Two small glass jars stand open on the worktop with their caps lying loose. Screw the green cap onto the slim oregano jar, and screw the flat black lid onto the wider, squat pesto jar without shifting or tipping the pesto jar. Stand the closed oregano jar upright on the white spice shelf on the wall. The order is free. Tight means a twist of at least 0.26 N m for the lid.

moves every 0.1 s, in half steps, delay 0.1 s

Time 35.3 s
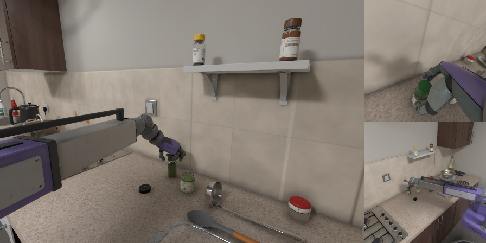C513 R489588442503589545600500494063t514509622i523586623m507587623r492530575l483530567e451545393

R494518492540554491500l500501502
R493520494539554486500r500501501l500501502
R493520494540550483500r500501501
R493522496539546480500l500501502
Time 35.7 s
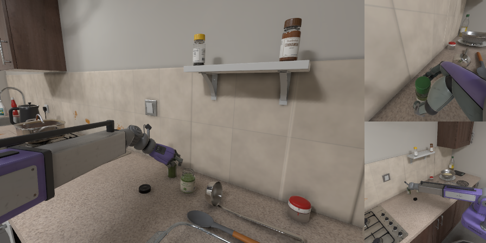C513 R488592441528574562591500459062t515509622i523586623m506587623r492531577l482531569e441556395

R495520494535534479500
R497520495531520480500
R497514495523508486500
R499506496512502493500
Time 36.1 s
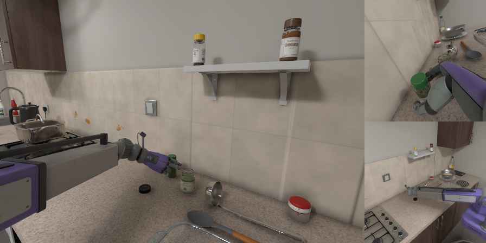C513 R488596441550553569581500442062t515509622i523586623m506587623r492531578l482532570e434568397

hold
hold
hold
hold
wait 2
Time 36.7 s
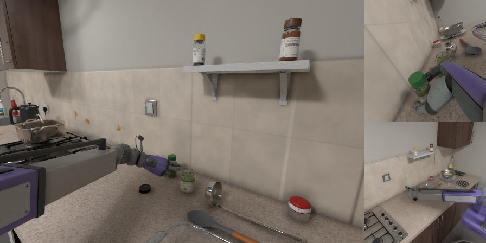C513 R488596441551550570581500441062t515509622i523586623m506587623r492531578l482532570e434569396

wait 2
R502498499t500503500i500497500m500497500
Rt500504500i500495500m500495500
R502498499m500495500
Rt500503500i500495500m500495500
Ri500495500m500495500
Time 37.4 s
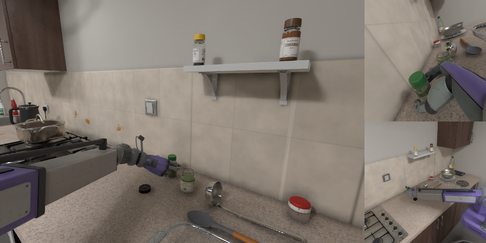C513 R488596441551550570581500441053t515513622i523581623m506581623r492531578l482532570e435569396

Rt500502500i500495500m500495500
Rt500502500i500495500m500495500
Rt500503500i500495500m500495500
Rt500503500i500495500m500495500
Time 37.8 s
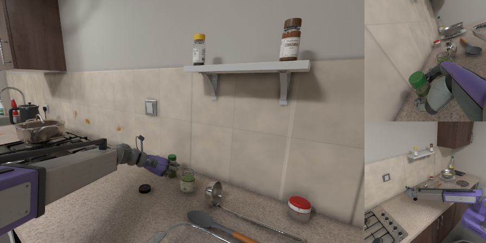C513 R488596441551550570581500441044t515516622i523575623m506575623r492531578l482532570e435569396

Rt500503500i500495500m500495500
Rt500503500i500495500m501500500
R501498498t500499500m500501500
Rt501512498i500495499m500494498r500500498l501500499
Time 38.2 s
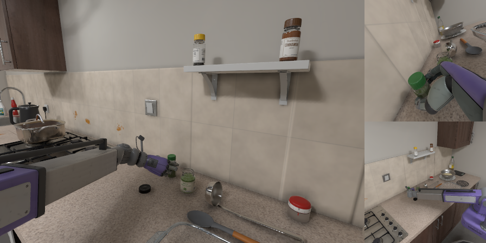C513 R488596441551550570581500441040t515517622i524571623m507573623r492531578l482532570e435569396

Rt502524493i499489497m499487496r500499496l501499497
Rt502525493l502499496
Rt502522494r500499496l502499496
Rt501522494i499488498m500488496r500499496l502500496
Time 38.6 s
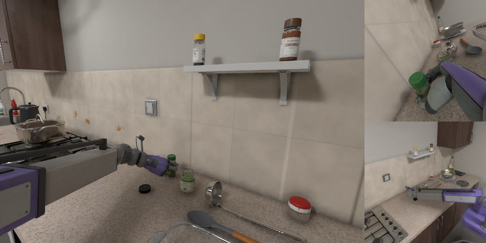C513 R489596441551550570581500441036t516520622i524570622m506571622r492530575l483531566e435569396

R501480496r500499496l501499496
R502452494m500488497r500499496l501499496
R504414485t503524493m499487496r500499496l501499496
R508384471r500499496
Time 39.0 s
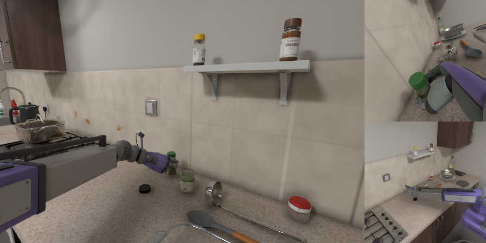C513 R489589440551550570581500441036t514519622i524569623m507571623r492529571l484530561e435562395

R515368454t504527492i498487497m499486495r500499496
R519368441t504530490i498485496m500484494r500499496l500501499
R524376432498500499500t504532489i498484496r500499496l500501499
R526378424r500500496l500501499
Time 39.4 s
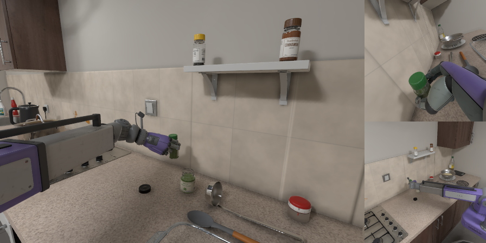C513 R492563430550551570581500441035t515519622i524568623m507571622r492528567l484530558e438540385

R529380421l500501499
R530382419
R533382420500500500500
R532382424r499501498
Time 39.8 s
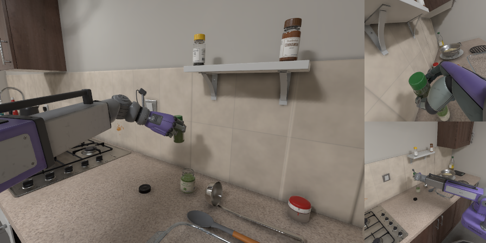C513 R498540415550552570581500442035t515519622i524568623m507571622r492528565l483531557e442521371

R536378427
R537378430500500500500
R542376433
R544376436
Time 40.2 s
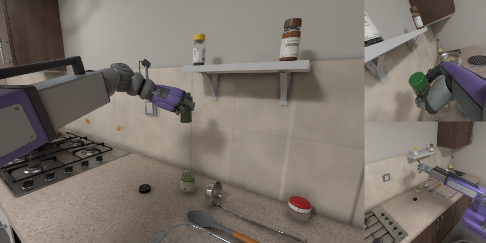C513 R505517402549552570581500442035t515519622i524568623m507571622r492529564l483531557e448501359

R546376441500500500500
R550376444
R553374447498500499500
R554374449
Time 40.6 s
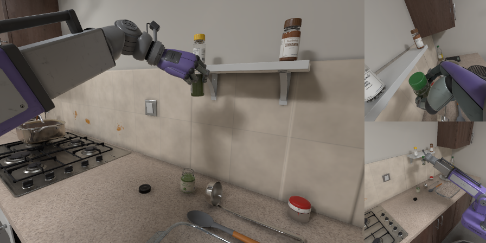C513 R515492391549553569582500442035t515519622i524568623m507571622r492529564l483531557e456480350

R559376455
R565378463
R577394491t505532489
R592420529500500500500
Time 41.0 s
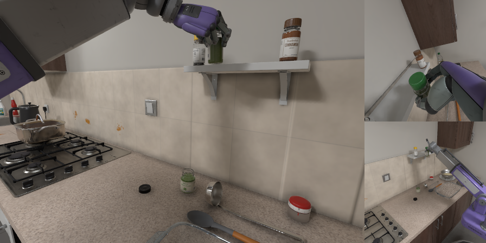C513 R527469384549554569582500442035t515519622i524568623m507571622r492529564l483531557e468459346

R594458563
R585492579
R563514577
R547518561
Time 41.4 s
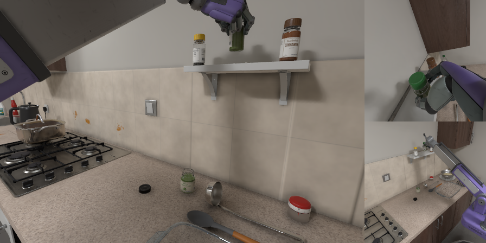C513 R544465399548554569582500443035t516519622i524568623m507570622r492529564l483531557e483454360

R527512537
R512506516
hold
hold
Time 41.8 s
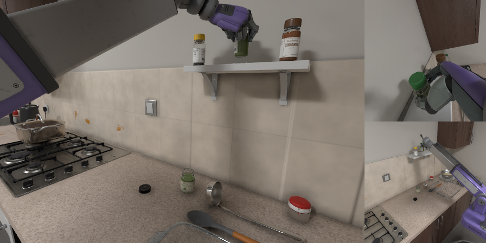C513 R548467404549554569582500442035t516519622i524568623m507570622r492529564l483531557e487456365

hold
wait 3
R497498495
hold
hold
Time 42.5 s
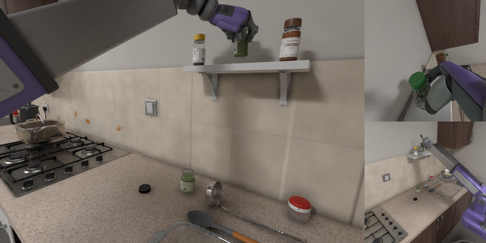C513 R547468404549554569582500442035t516519622i524568623m507570622r492529564l483531557e487456365

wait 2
R499500496499500502500
R499506496
R499510496497500503500
R499510496
R501508498499500504500
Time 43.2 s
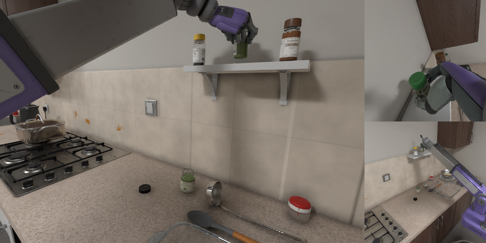C513 R547469404548556568582501442035t516519622i524568623m507570622r492529564l483531557e487457366

R501510496
R499510496499500502500
R499510496
R499508496
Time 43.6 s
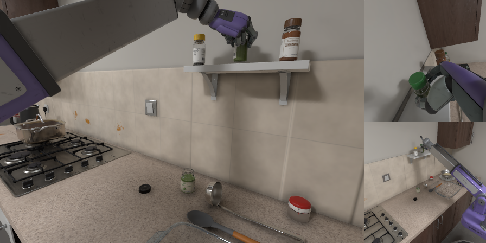C513 R547472404547557568582502442035t516519622i524568623m507570622r492529564l483531557e487458366

R499508496
R499508496
R499510496
R499496496
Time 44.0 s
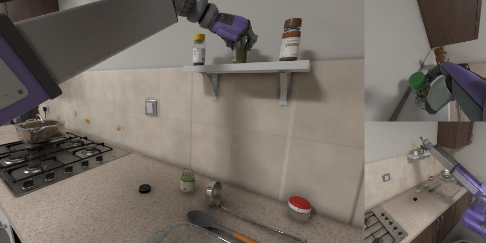C513 R547474404547556568582501442035t517519622i524569623m507570622r492529564l483531557e487460365

hold
hold
hold
hold
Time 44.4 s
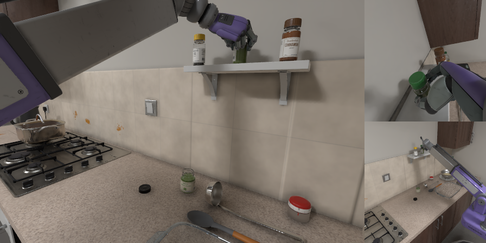C513 R547474404547557568582501442035t517519622i524569623m507570622r492529564l483531557e487460366

hold
R499498498t503529490i498486497m498486495
R499500498t501514497i499494499m499494498r500500499
Rt500499500i500500499m501500500r500500499
Ri500501500m501501500r499500500
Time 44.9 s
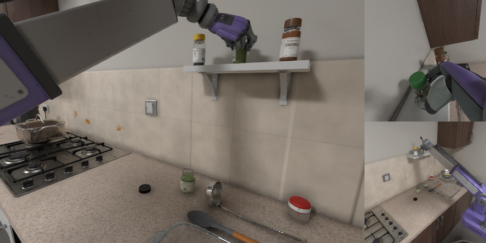C513 R547474404547557568582501442036t517519622i524569623m506571622r492529564l483531557e487460366

R501498496r499500500
Rt500500499i500501500m500501500r500500499
Rt500499500i500501500m500502500r500500499
R498496493t500496500i500506500m500506500r500500502l500500502
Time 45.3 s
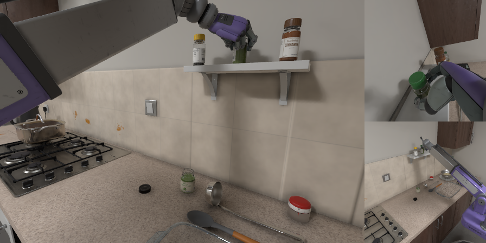C513 R547474404547557568582502442040t517517622i524571623m507572623r492529565l483531557e487460366

R490494483t499493500i500510500m500509500r500500503l500499505
R480490469t499492500i500512500m499511500r500502509l500499507
R468486451t499492500i499512500m499511500l500500506
R454486435500498500500t499492500i499512500m499511500r500501506l500501504
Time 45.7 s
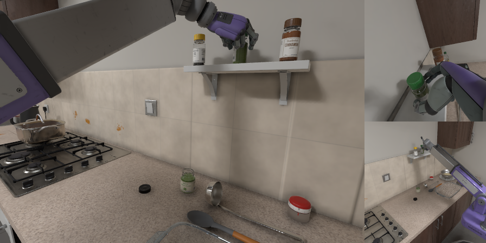C513 R545473400547557568582501442058t516509622i524582623m507583623r492530571l483530562e484459361

R434496425493490502500t499493500i500509499m500509500r499501505l500502507
R420514425486480504500
R414552452481470507500t500498500l500501505
R419584485481466509500i500501500
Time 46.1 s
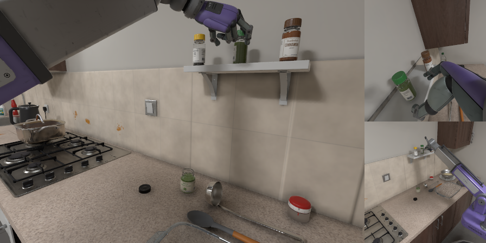C513 R531474387540561568586500450076t515502622i524593622m507593623r491531578l482532569e473461345

R427606514478464510500
R433610524476462510500
R437612530474458509500
R437610530473456507500
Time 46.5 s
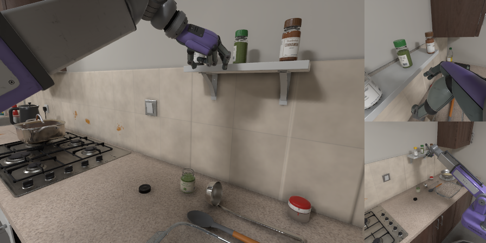C513 R516495390519573566596499473077t515502622i524593622m507593623r491531578l482532570e467475343

R437612530472454504500
R435612531470454504500
R435612531470452502500
R437610532471452498500
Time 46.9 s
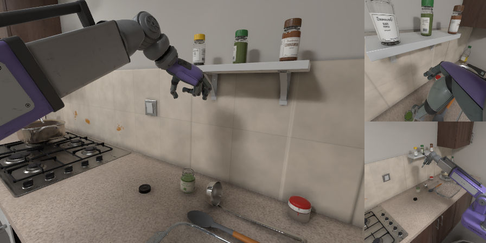C513 R503518396499585553600499503077t515502622i524593622m507593623r491531578l482532570e463489346

R437610532472454496500
R434610533471454494500
R434612533471454492500
R432612532474454488500
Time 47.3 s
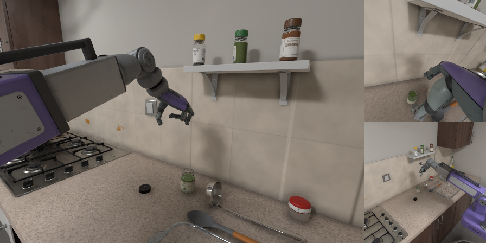C513 R489541402488594533594499535077t515502622i524593622m507593623r491531578l482532570e458504352

R433612531477456487500
R431612530477458487500
R431614530479460486500
R433612531483464487500
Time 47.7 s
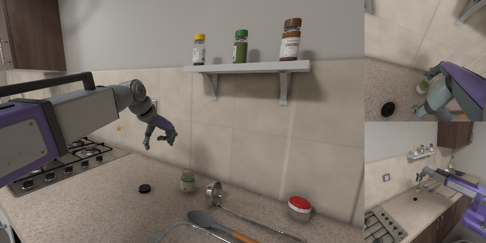C513 R476564408491599513579500561077t515502622i524593622m507593623r491531578l482532570e450521359

R440606526487468488500
R448600522489472488500
R463586514490478491500
R477568508493484494500
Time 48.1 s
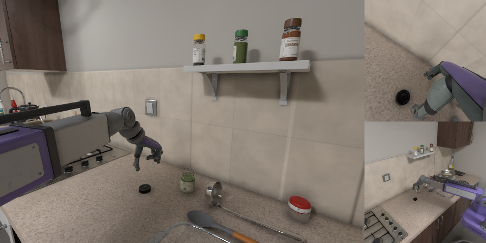C513 R464586413498600502564500577077t515502622i524593622m507593623r491531578l482532570e442538365

R491538504
R496514499
hold
hold
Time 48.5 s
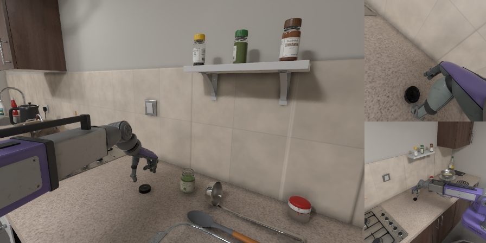C513 R462593414500600500560500580077t515502622i524593622m507593623r491531578l482532570e441542365

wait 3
R502496499
R502496499501500498500
hold
R501498496
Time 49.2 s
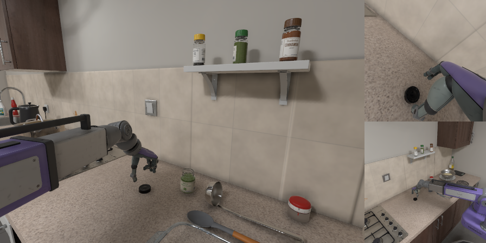C513 R463593414500600500560500580077t515502622i524593622m507593623r491531578l482532570e441542366

hold
hold
R501524498t500503500i500497501m500496500
R501550496t500505500i500495501m500495500
R501562496i500495501m500495500
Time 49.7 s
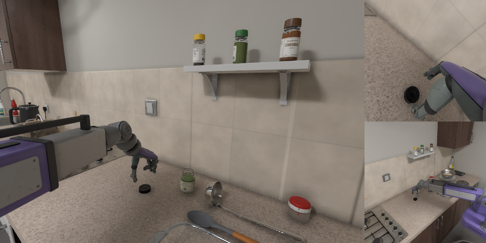C513 R463596414501600500560500580074t515503622i524592622m507592623r491531578l482532570e441546365

R501554496t500504500i500495500m500495500
R501540498t500503500m500495500
R501526498t500503500i500496500m500495500
R501512498t500503500i500494500m500495500
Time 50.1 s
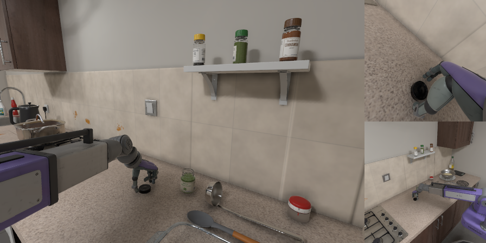C513 R463606414501600500560500580063t515508622i524586623m507585623r491531578l482532570e441553366

Rt500503500i500493500m500495500
Rt500503500m500495500
R501498498499500502500t500504500i500495500m500495500
Rt500504500i500495500m500495500
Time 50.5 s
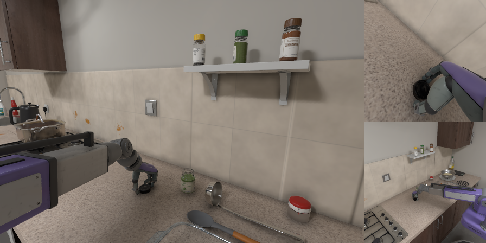C513 R463607414501600500560500580052t515511622i524579623m507579623r491531578l482532570e441554366

Rt500504500i500495500m500495500
Rt500504500i500495500m500495500
Rt499500500i499500500m499500500
Rt500509499i499497500m500497499r500500498l500501500
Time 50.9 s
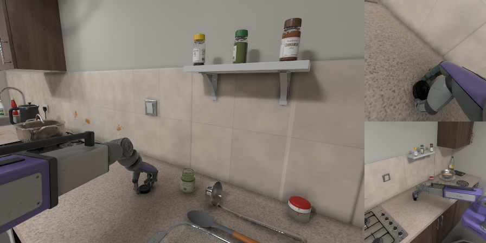C513 R463607414500600500560500580046t515513622i524575623m506575623r491531578l482532570e442554366

R501498496t501518497i499493499m500493498r501499496l501500497
Rt502523495i499489499m500489497l501499496
Ri499489498r500499496
Rt502522495i499487498m500487497r500499496l501499496
